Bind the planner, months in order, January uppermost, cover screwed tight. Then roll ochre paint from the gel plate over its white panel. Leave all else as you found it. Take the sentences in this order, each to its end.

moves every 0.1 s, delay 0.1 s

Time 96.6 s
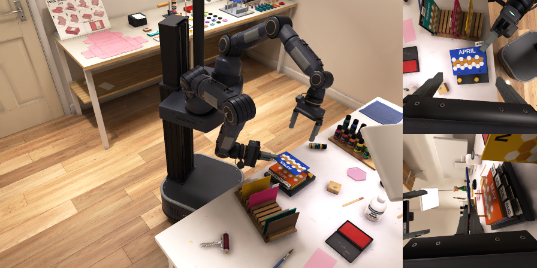C540 R586746498598513486486598489002e537666478 L607715503479594474455514588110e586634585

R500512501
R499508501
R499504501
hold
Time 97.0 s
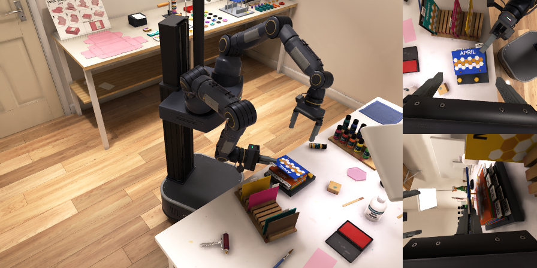C540 R586751498598513486486598489002e539671478 L607715503479594474455514588110e586634585

hold
hold
R500501502
R500502501
R500505501
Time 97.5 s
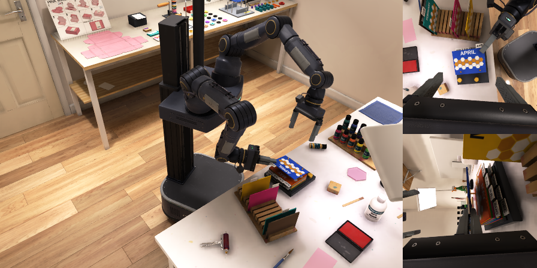C540 R586752498598513486486598489002e539672478 L607715503479594474455514588110e586634585

R499507501
R499507501
R500504501500500500510
R500501501500500500507
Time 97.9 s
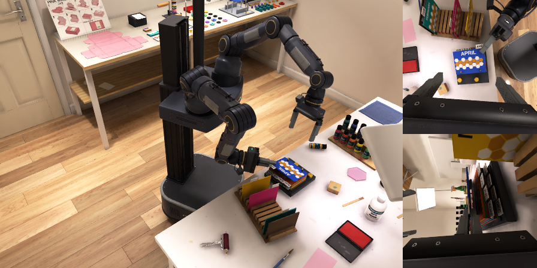C540 R586755498598513486486598489002e539675477 L607715503479594474455514588110e586634585

hold
hold
hold
hold
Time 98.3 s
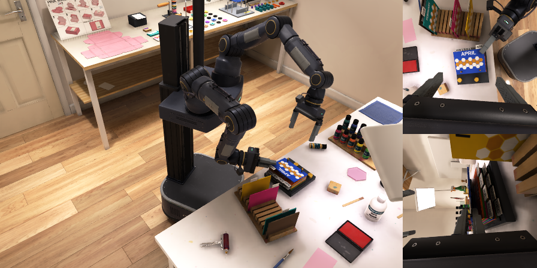C540 R586755498598513486486598489009e539676477 L607715503479594474455514588110e586634585

R499499501
R497499502
R493499503
R483497504
R473496505e491504495
R467495506e485505492
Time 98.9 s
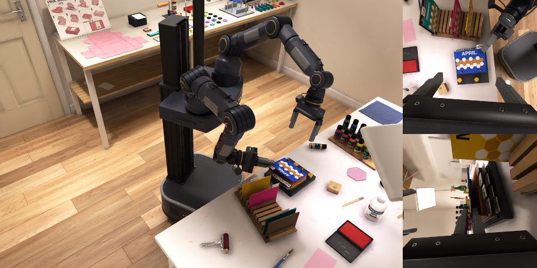C540 R583755499598513486486598489009e537676477 L607715503478594474455514588110e586634585

R467495506e474506488
R474495502498499500500e472501488
R482495498496497501500e477495492
R487495493491492502500e482485495
